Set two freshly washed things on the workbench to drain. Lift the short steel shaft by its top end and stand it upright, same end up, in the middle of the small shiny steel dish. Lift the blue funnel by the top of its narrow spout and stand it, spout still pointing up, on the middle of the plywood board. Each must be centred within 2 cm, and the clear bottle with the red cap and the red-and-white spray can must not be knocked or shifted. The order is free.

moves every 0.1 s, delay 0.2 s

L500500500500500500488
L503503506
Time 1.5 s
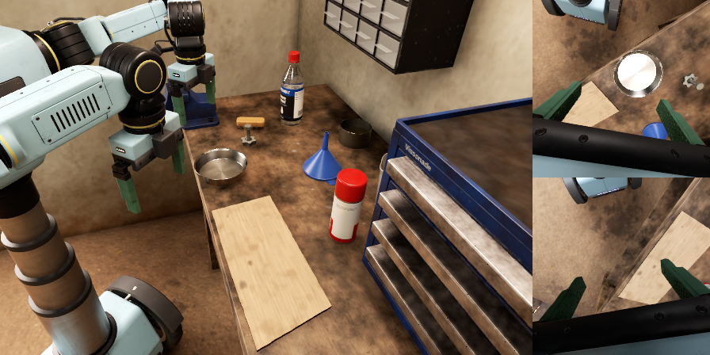C538 R453612379500600500547500588110e402567326 L459618458500600501546500589110e439575529

L507509515499499499477
L512515526499498497500
L516520535498497495488
L519522540498496495500
L521524542498495494489
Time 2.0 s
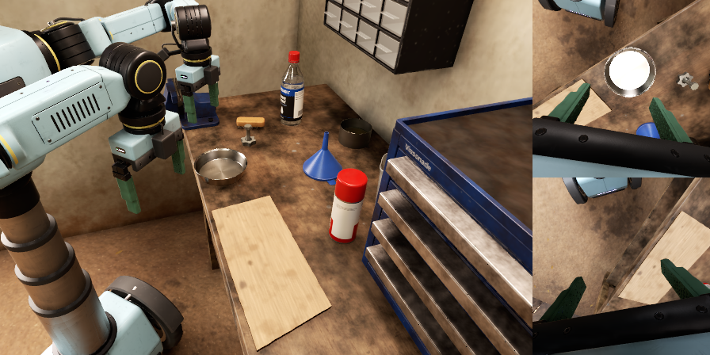C538 R453612379500600500547500588110e402567326 L463624469503600499544500590075e430581536

L521524542497495493500
L521524543497495492488e463517514
L521524543497495492500e466515511
L521524542497495493500e471512508
L519523540498495494500e478508505
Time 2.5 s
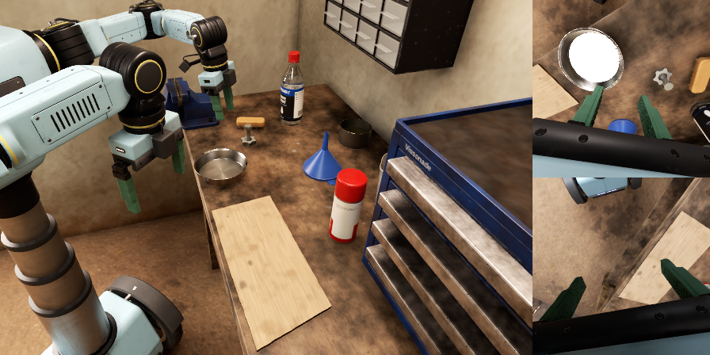C538 R453612380500600500547500588110e402567326 L474636489515599495536500593052e414588544

L518519535499496495500e485507503
L514516529499497496500e489505502
L511512522499498497497
L507507514
hold
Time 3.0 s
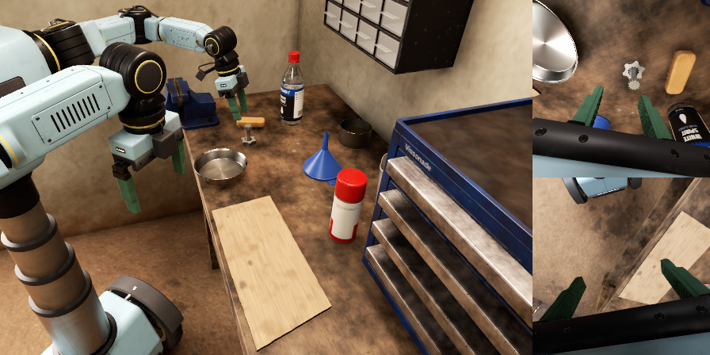C538 R453612379500600500547500588110e402567326 L483647509524597492529500596049e403592546

hold
L500500499
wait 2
L500501500
L502508500
L504517501
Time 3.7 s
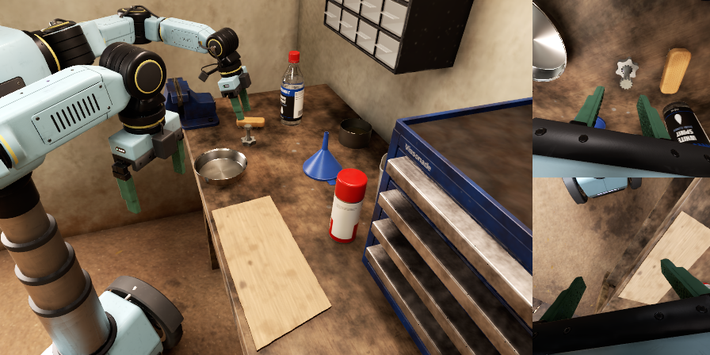C538 R453612379500600500547500588110e402567326 L484648511525597493529500596049e403592546

L506524502
L507527502
L506526501e508501498
L505523501
L504518501
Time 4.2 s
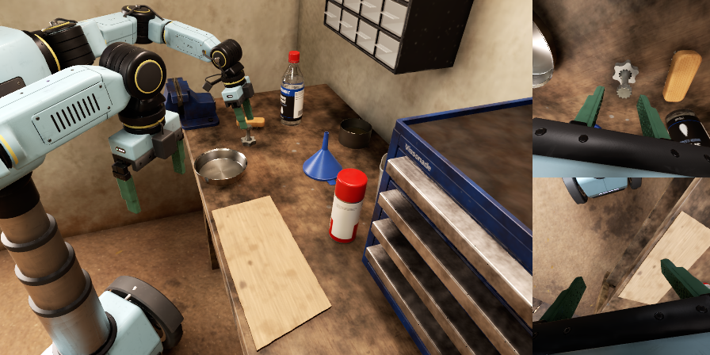C538 R453612379500600500547500588110e402567326 L486658511524597493529500596049e406591546

L503513501
hold
L500501500
hold
L500500500500500500460
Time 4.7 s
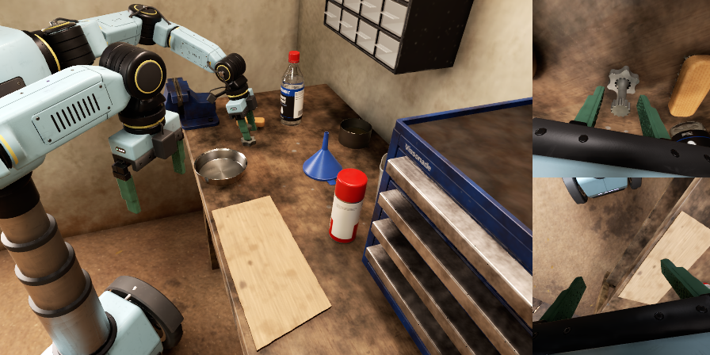C538 R453612379500600500547500588110e402567326 L488666512525597493529500596049e409591545

L500500500500500500460
L500500500500500500460
L500500500500500500473
hold
hold
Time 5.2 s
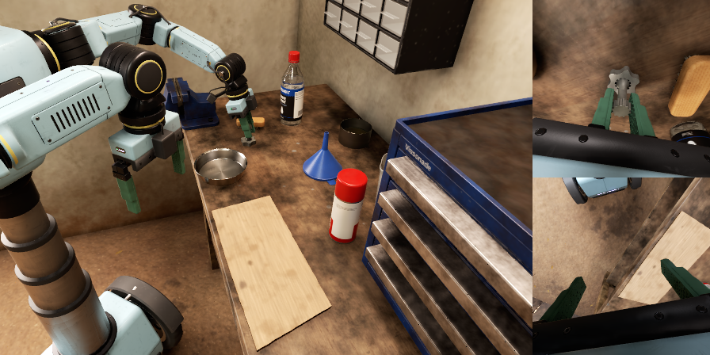C538 R453612379500600500547500588110e402567326 L488666512525597493529500596022e409591545

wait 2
L500492500
L500484499
L498475497
L496470492
L492471480
L487478468
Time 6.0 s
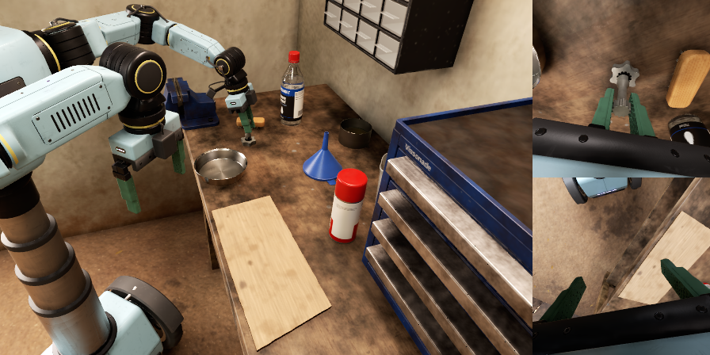C538 R453612379500600500547500588110e402567326 L487658511525597493529500596022e407591545

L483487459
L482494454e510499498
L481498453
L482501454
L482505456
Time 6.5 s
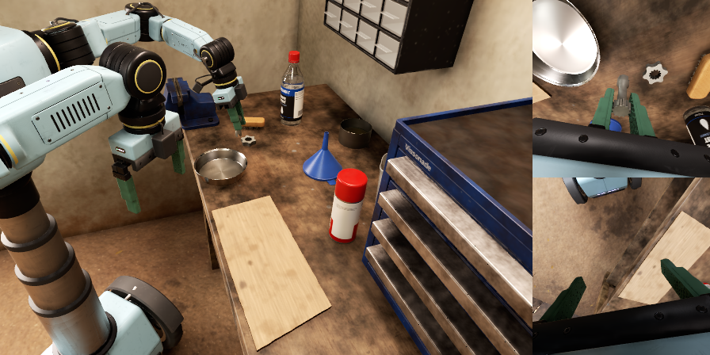C538 R453612379500600500547500588110e402567326 L481650494525597493529500596022e410589545

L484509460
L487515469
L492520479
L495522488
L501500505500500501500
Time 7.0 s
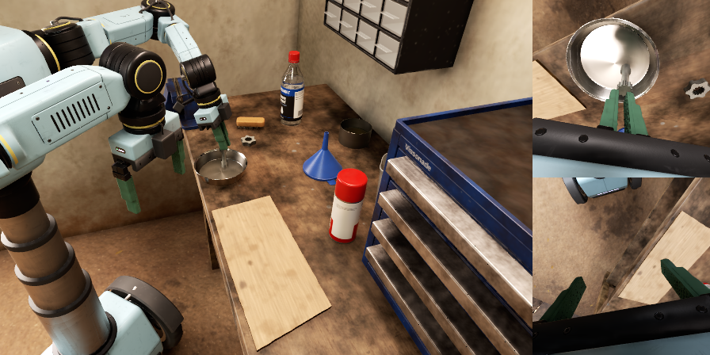C538 R453612379500600500547500588110e402567326 L472654472525597493529500596003e423586540

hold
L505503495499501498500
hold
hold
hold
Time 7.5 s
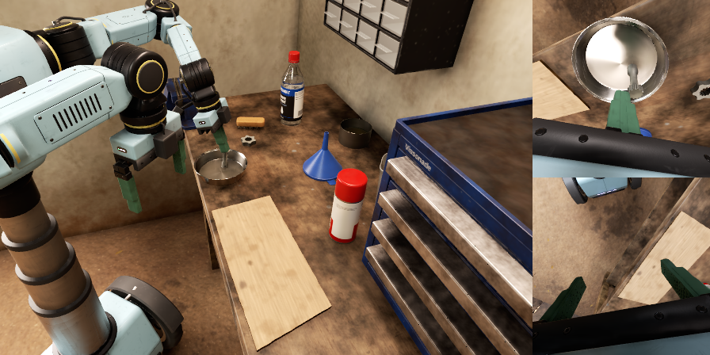C538 R453612380500600500547500588110e402567326 L472654468527596492530499595000e426585538

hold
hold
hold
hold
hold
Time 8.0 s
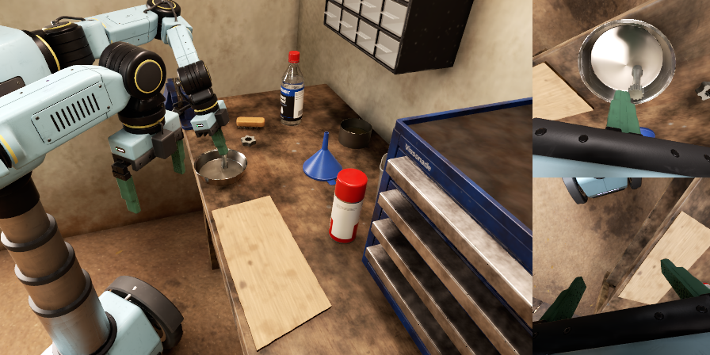C538 R453612379500600500547500588110e402567326 L472654468527596492530499595000e426585538

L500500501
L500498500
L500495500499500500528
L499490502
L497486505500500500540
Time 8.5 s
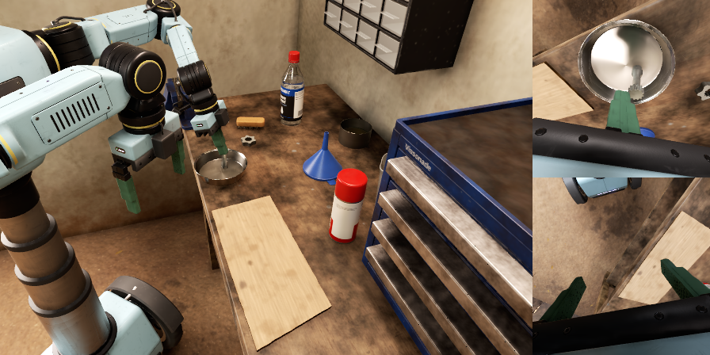C538 R453612379500600500547500588110e402567326 L472654468527596492530500595000e425585539

L495486510501499502533
L493488514501499503500
L492492514
L493495511
L496498506
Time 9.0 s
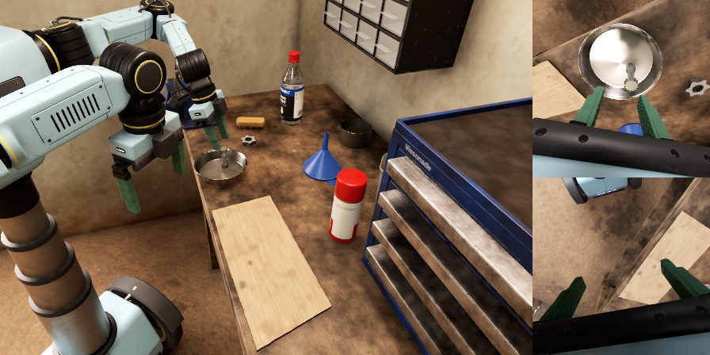C538 R453612379500600500547500588110e402567326 L469647472525597492529500596049e418586542

hold
hold
L504511500
L507523499
L510530498
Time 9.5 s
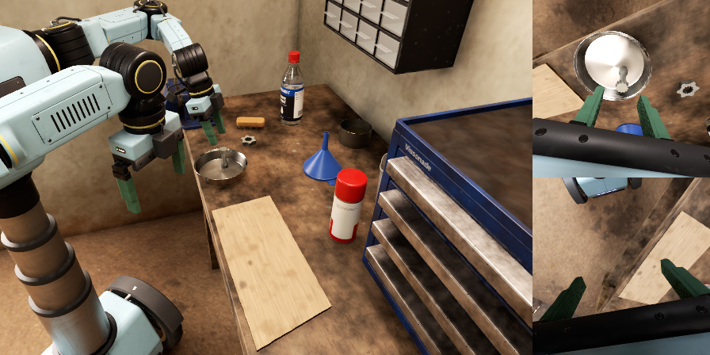C538 R453612379500600500547500588110e402567326 L468647475525597492529500596049e417586543

L510531498
L508525499
L505517499
L502509499
L501503500
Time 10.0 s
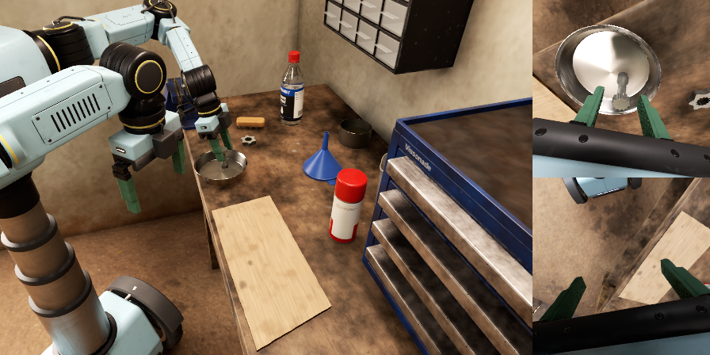C538 R453612379500600500547500588110e402567326 L472661474525597493529500596049e424585539

hold
L500499500500499500460
L500499500500499500460
L500500500500500500460
L500500500500500500469
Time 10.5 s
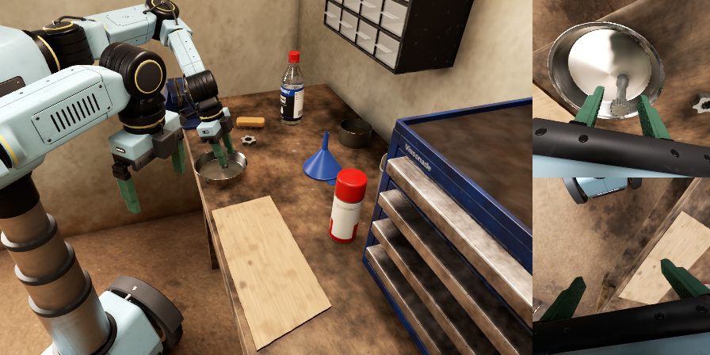C538 R453612379500600500547500588110e402567326 L473663474525597493528500596038e424585539

hold
hold
hold
hold
L500494499
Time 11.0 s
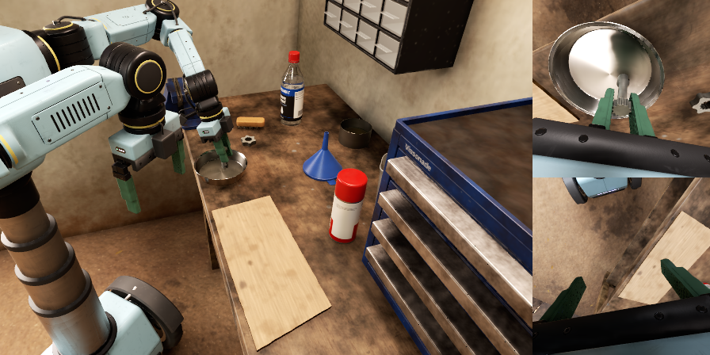C538 R453612379500600500547500588110e402567326 L473663474525597493528500596022e424585539

L499489498
L497490492
L495495487
L497502488
L498509494
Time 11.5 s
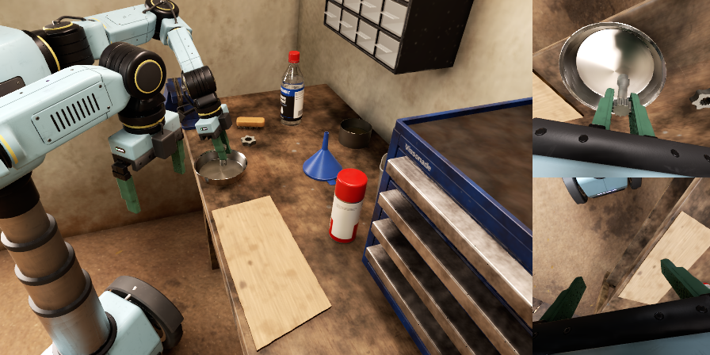C538 R453612380500600500547500588110e402567326 L471659471525597493528500596022e425585539

L499510498
L500507500
hold
hold
L500501500500500500528
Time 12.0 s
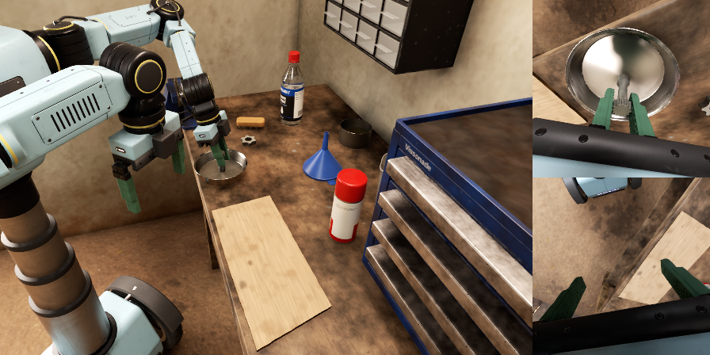C538 R453612379500600500547500588110e402567326 L471663469525597493528500596022e428585537

hold
L500500500
hold
hold
hold
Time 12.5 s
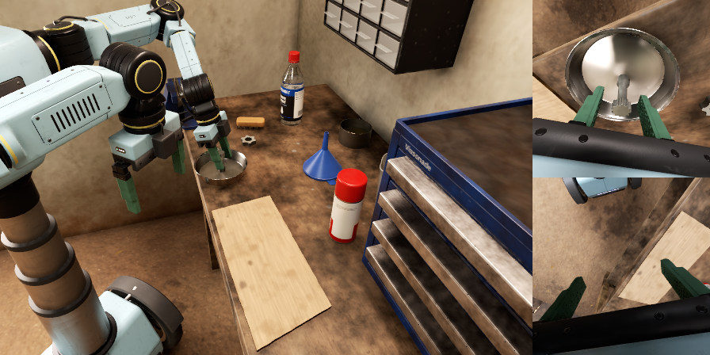C538 R453612379500600500547500588110e402567326 L471663469525597493528500596050e428585537

L500499500
L500497500
L500493500
L499485500
L498476501
L498466501
L502460501
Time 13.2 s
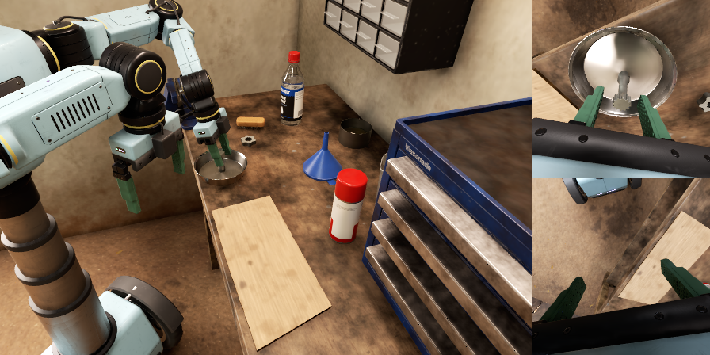C538 R453612379500600500547500588110e402567326 L471658469525597493528500596050e426585538

L517465503500499498500
L534474504499496496500
L545485504499494494500
L550492504499493493500
L551496505499492491500
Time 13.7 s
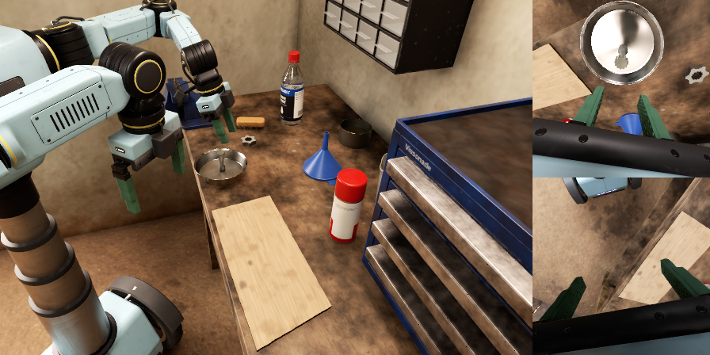C538 R453612379500600500547500588110e402567326 L481641471529595493524500597050e427583538

L551496505499491490500
Re499500500 L551496505499491490500e518493487
L551495505499491490500
L551494506499492490500
L549496506499493492500
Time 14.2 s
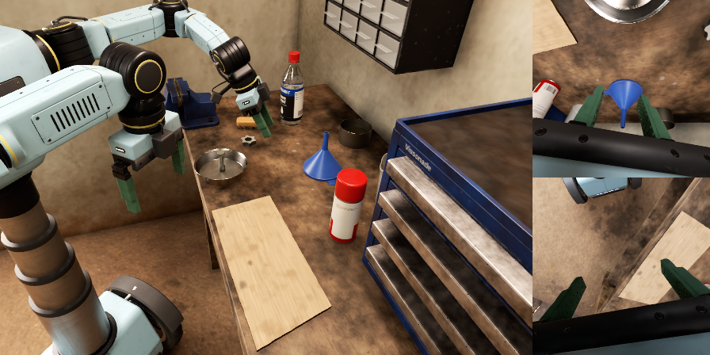C538 R453612379500600500547500588110e402567326 L508638473545589497509499600050e437580531

L544496504499494493500
L538497503499495494500
L529498503500497496500
L521498503500498497500
L511499501
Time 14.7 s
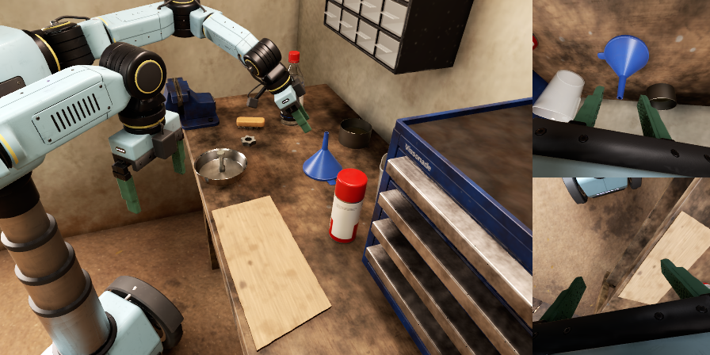C538 R453612379500600500547500588110e402567326 L530636475555584501498500600050e445578524

hold
hold
L500500500
L501502500
L507510501
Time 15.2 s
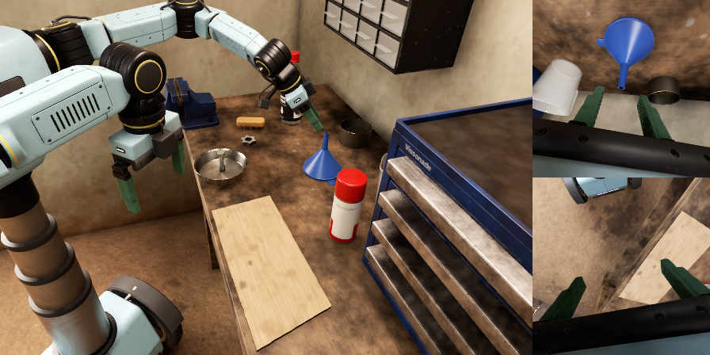C538 R453612379500600500547500588110e402567326 L536636476557582502496500600050e447578521

L514519501500499500500
L518526501
L519527501
L515522501e509503486
L510515500500500499500
